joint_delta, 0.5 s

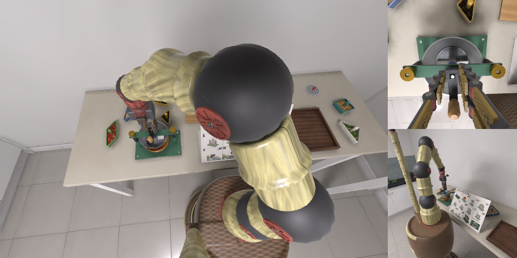R joints -45 5 29 97 0 48 -139, 400 369 196, 1 0 -100, 7 -100 0, 25. Torso joints 262. Camera 39 193 873, 46 -3 -89, -5 -100 0

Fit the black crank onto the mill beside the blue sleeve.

R500504505500500491500512
